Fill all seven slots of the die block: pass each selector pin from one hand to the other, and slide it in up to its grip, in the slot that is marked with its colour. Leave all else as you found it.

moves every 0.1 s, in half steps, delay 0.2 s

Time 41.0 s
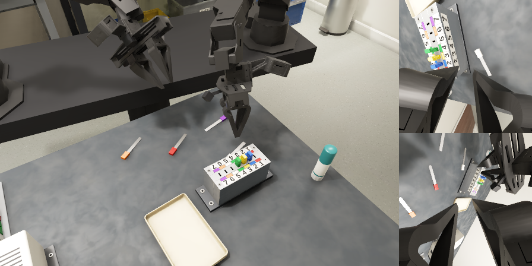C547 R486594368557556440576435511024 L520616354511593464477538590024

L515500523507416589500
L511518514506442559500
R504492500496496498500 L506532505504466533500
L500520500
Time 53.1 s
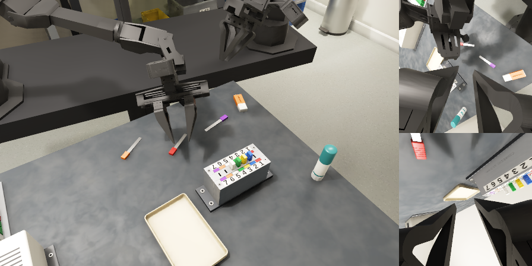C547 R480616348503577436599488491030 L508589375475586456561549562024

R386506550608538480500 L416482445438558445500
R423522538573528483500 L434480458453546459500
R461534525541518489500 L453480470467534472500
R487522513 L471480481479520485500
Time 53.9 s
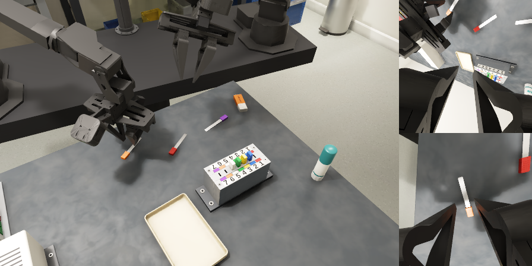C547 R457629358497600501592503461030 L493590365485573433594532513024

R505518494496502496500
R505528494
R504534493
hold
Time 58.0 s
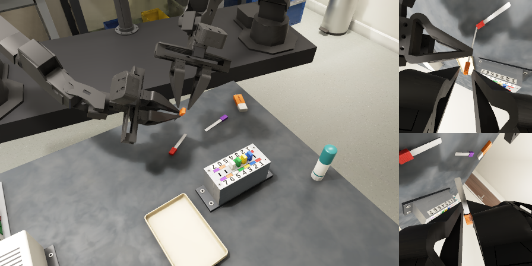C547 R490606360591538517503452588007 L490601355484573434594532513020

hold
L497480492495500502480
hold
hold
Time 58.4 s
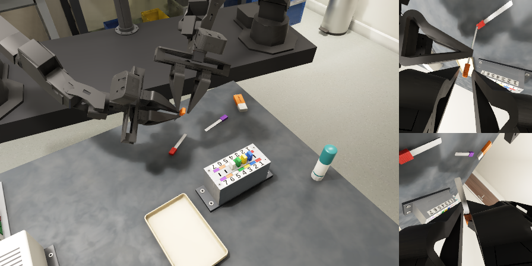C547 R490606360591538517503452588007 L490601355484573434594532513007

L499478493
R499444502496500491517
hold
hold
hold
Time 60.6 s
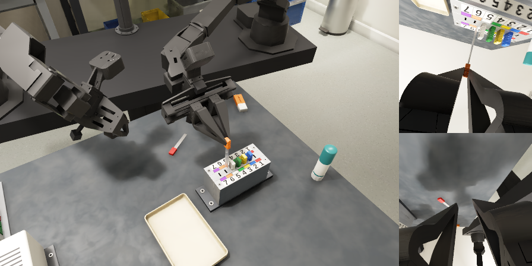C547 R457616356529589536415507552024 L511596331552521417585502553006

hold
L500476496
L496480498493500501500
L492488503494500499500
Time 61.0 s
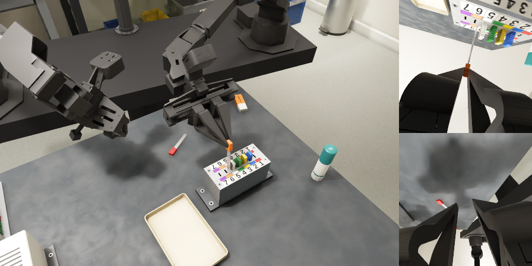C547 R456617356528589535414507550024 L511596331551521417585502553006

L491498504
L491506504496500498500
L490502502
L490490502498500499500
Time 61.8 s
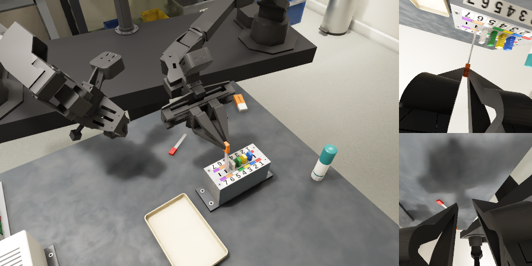C547 R456617356528589535414507550024 L510597331552520417585501553006

L502504487511500510500
L505510485511500510500
hold
L504510491505500507500
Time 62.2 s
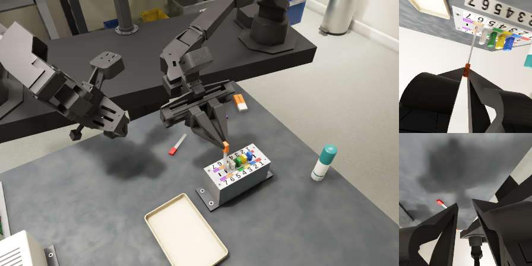C547 R456617356528589535414507550024 L509598331551524418585501553006

hold
hold
L503494499498498504500
L501478503495498502500
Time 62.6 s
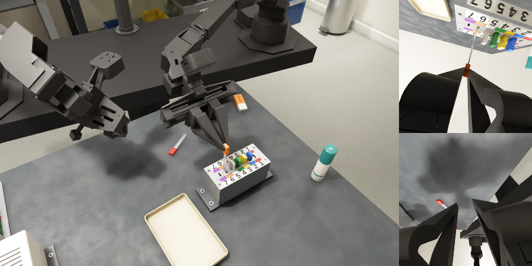C547 R456617356528589535414507550024 L510598330551527418585501553006

L500456509487500500500
L499440515479502496500
L499458515482502496500
L499480511489502495500
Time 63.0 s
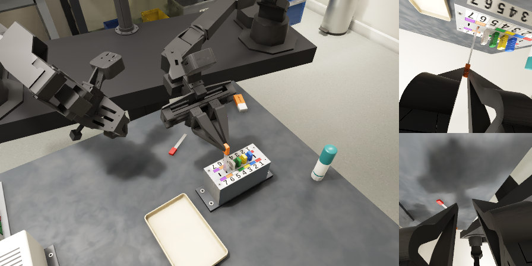C547 R456617356528589535414507550024 L510598330551524418585502553006

L499492506495500497500
L499500502498500499500
L497498501
L495490502498498504500
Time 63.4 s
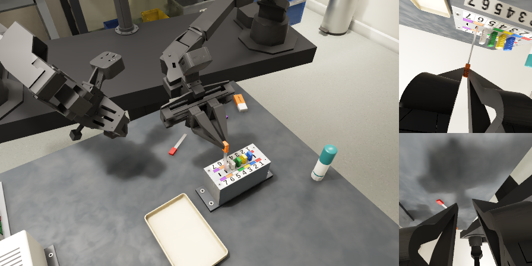C547 R457617356528589535414507550024 L509597331551519416585502552006

L495470506496498504500
L496458509495500506500
L497474501499500506500
L500496491507500508500
L503506486511500510500
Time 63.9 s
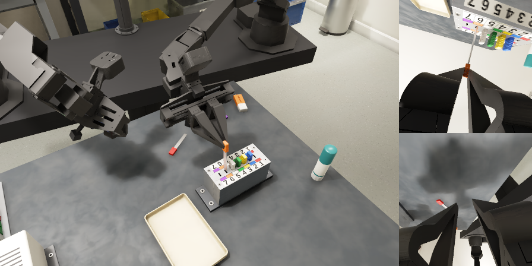C547 R457617356528589535414507550024 L509597331552520417585502553006

L506510483513500511500
L505510485
R504488500 L505510489505500507500
hold
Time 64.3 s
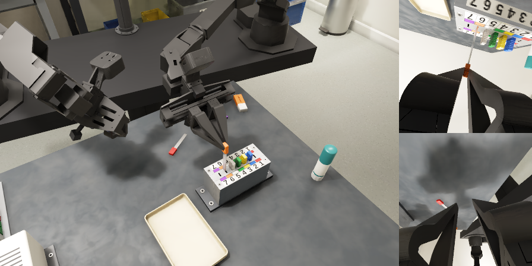C547 R457617356528589535414507550024 L509598330551526418585502553006

hold
L500508500496500498500
L496502504491500496500
L495476511485500495500
L497452514484500496500
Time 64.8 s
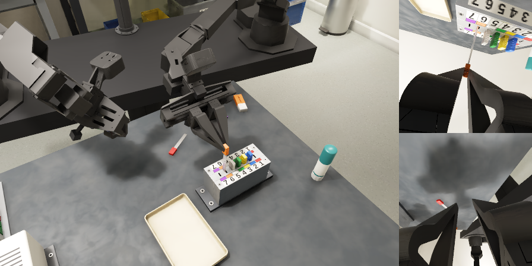C547 R457617356528589535414507550024 L510598330551526418585502553006

L504446513486500502500
L513446511
L514448507
hold
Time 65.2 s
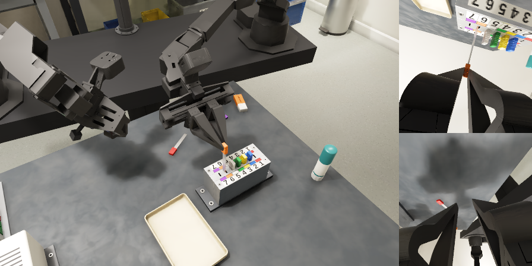C547 R457617356528589535414507550024 L509598331551520416585503553006

hold
hold
L510468494495498502500
L511486487497498501500
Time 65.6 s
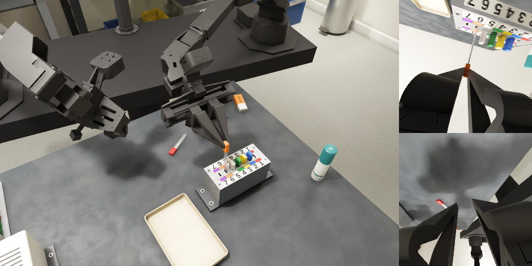C547 R457617356528589535414507550024 L509597331551520416585503552006

L506490487
L500494491500498500500
L494494495
L492494498
hold
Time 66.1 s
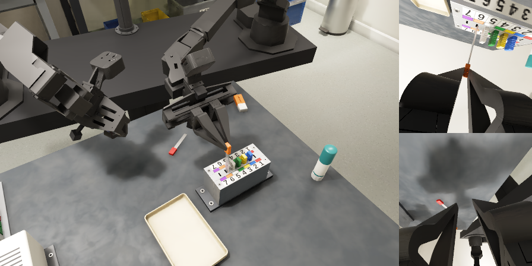C547 R457617356528589535414507550024 L510598330551520417585502553006

hold
hold
L496470504494502504500
L496450509490502506500
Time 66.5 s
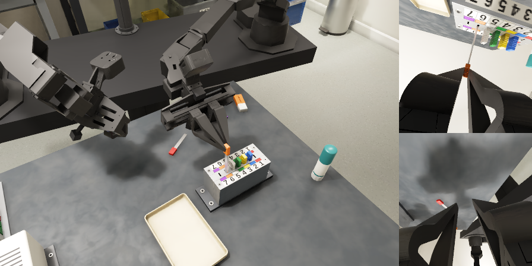C547 R457617356528589535414507550024 L510598330552520417585501553006

L496446513
L497450514
L499470506499500506500
L502486496505500507500
L505492489511500510500
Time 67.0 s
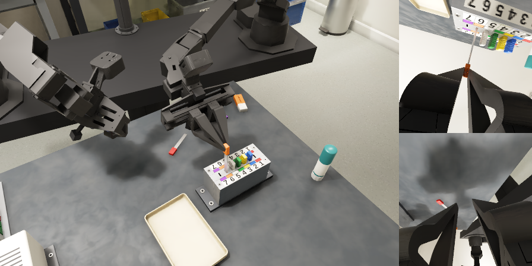C547 R457617356528589535414507550024 L510599331552520417585502553006

L506496487513502511500
L504496488
hold
L501488494500500504500
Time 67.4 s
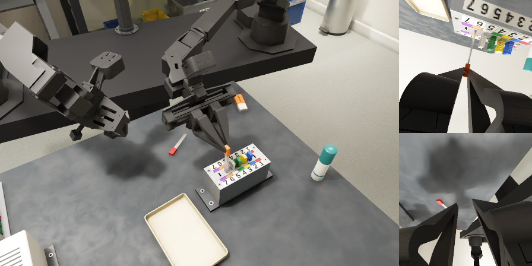C547 R457617356528589535414507550024 L510600330551527418585502553006

hold
hold
L498502504499500502500
L496522509501500503500
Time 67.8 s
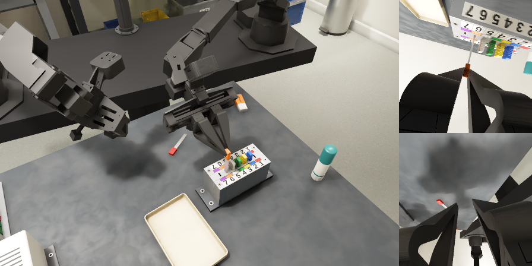C547 R457617356528589535414507550024 L511601329550529419585502553006

L496536509504500502500
L496544509
L496554507
L496562507
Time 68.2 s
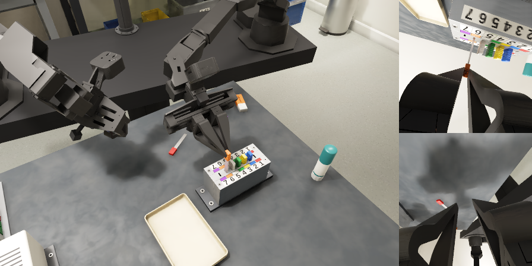C547 R457617356528589535414507550024 L511602330551528418585503553006

L497570505
L499578506
L500580504
L498588504
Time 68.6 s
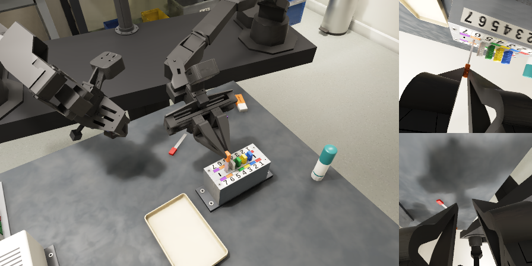C547 R457617356528589535414507550024 L511603329550527418585503553006

L497584501509498504500
L497572501508498506500
L497556501
L497536501
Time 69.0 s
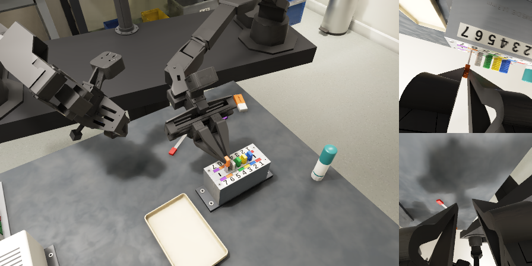C547 R457617356528589535414507550024 L510610329550528418585503553006

hold
hold
L497492501498500504500
L498466499494500504510
L498460499494500504506
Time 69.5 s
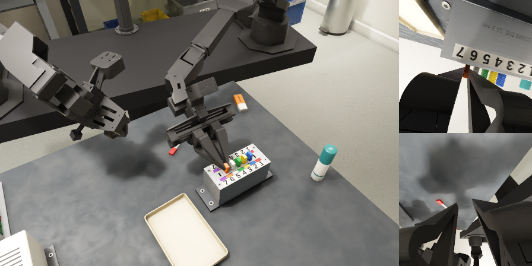C547 R457617356528589536414507550024 L510612329550529418585503553006

L503458499
hold
L502454501
L494438517492498503500
L483418538491498504500
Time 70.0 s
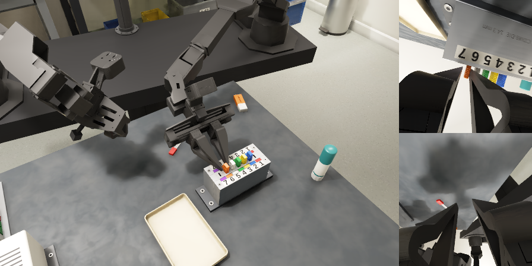C547 R457617356528589536414507550024 L510612329550529418585503553012

L479402561501498507500
R509488500498498499506 L479386579515500514512
R535490506492494503500 L498376597544506529500
R571492511485490508500 L519372614571516542500
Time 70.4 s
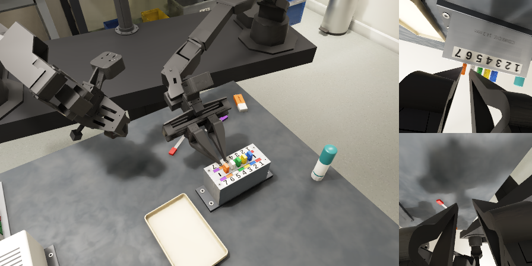C547 R457617356528589535414507550030 L508610336550534420584500554021

R613500520475488514500 L530368624581538558500
R639508527467486517500 L532366628575554573500
R640524529466490514500 L526374623550560579500
R621534527470494512500 L518386612526556578500
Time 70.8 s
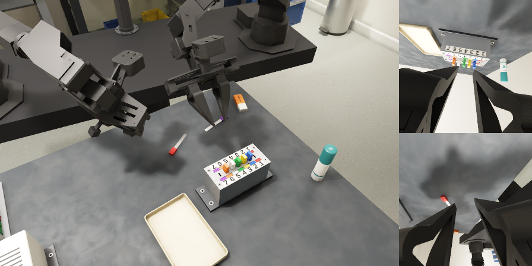C547 R470618357520594527411505546030 L510599354528575440592497539024

R582530519479496503500 L512404589506540563500
R546518512 L506422563496526549500
R522502504494498495500 L505438538
L503450521491506518500
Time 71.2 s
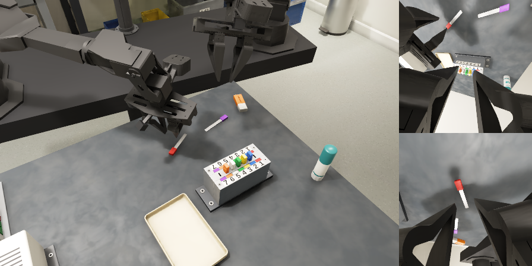C547 R484625361513598516409506542030 L512590368486586450596525516024

hold
hold
R505510503499500497494
R505532507498502499500 L503458504491500504500
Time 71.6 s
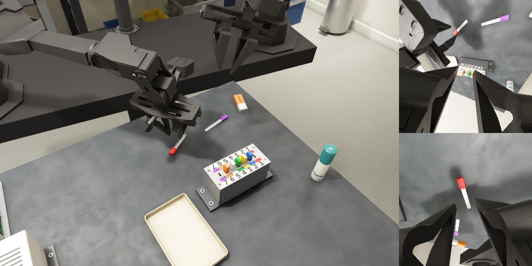C547 R485625361514598515409507542030 L512589370480585451594530514024

R506546510
R510546512500502500500
R511536510
R510526507501500498500
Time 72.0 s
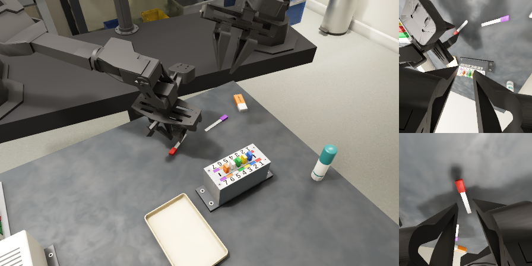C547 R485631362514598515410506542024 L512589370480585451594531514024

R509514504
hold
hold
R507508504501500498475
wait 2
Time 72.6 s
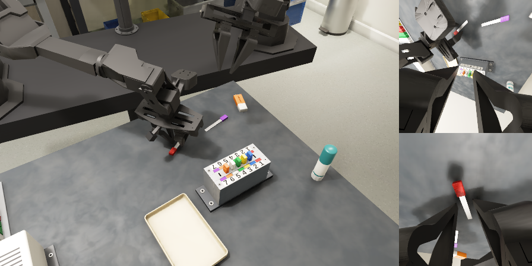C547 R486634362513598515410506543014 L512589370480585451594531514024

hold
R501470498500500496500
R494404490498504490500
R488362487506528487500
R489340486521568488500
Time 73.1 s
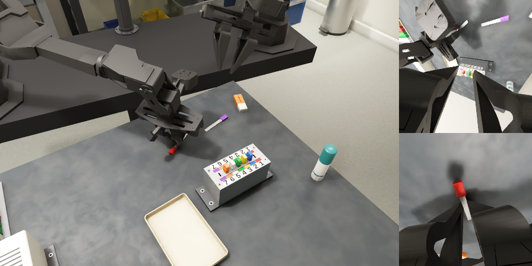C547 R486634362514598515410506543007 L513589370480585451594531514024

R497344487535604488500
R502376492548624493500
R504402496555630498500
R513414497558630500500
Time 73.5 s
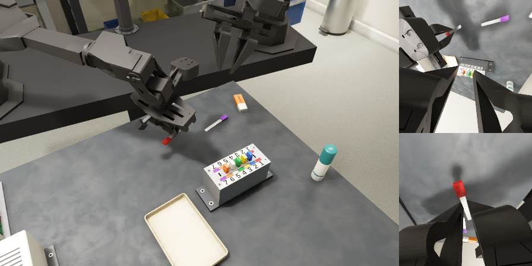C547 R484621361520596521432498573007 L513589370480585451594531514024

R517418497561630504500
R519420498563628504500
R521420499566626506500
R524420501570624508500
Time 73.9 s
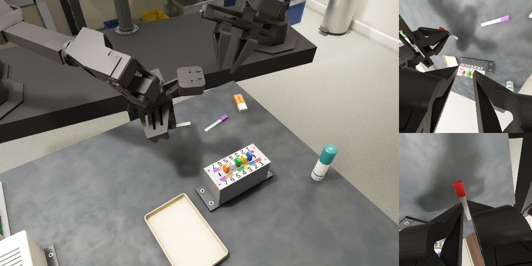C547 R485618361533589532498467594007 L513589370480585451594531514024

R528420503573620510500
R531420504579618512500
R532420507581616513500
R535420511584612515500
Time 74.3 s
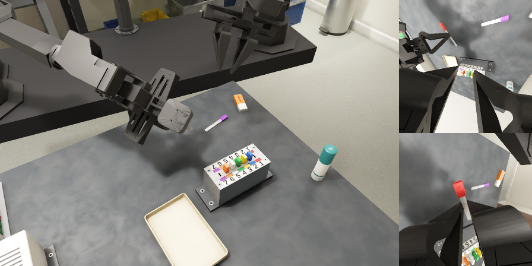C547 R488615362547580538558440555007 L513589370480585451594531514024

R536420513588610517500
R538418514590606516500
R540418518594604518500
R542416519597600517500
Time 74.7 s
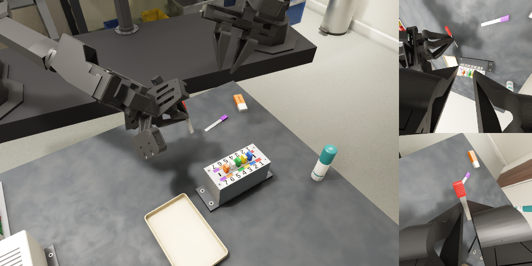C547 R493613363560570539580444479007 L513589370480585451594531514024

R542416519598598518500
R542418519601594517500
R540418518598588515500 L496472496
R537420516592580512500 L485500481494500504500
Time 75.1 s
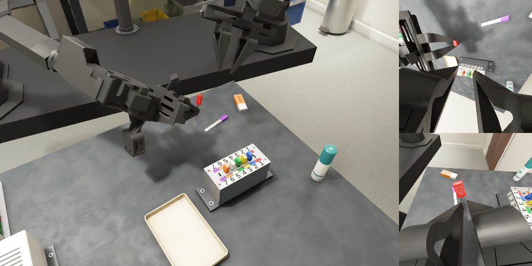C547 R500610366572559537550493414007 L513589370480585451594531514024

R530420513577564507500 L477518471
R522422509557548502500 L474530467
R516426508535530497500 L477520471
L484502479
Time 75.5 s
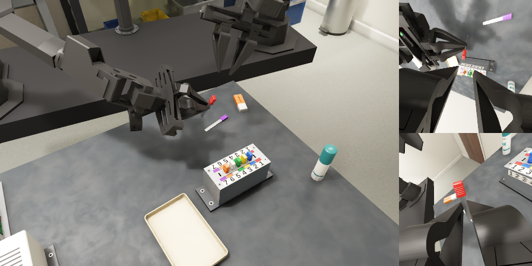C547 R504608368578553533515536408007 L511591368479584450594531514024

R504430504
hold
hold
L494494486495502502496
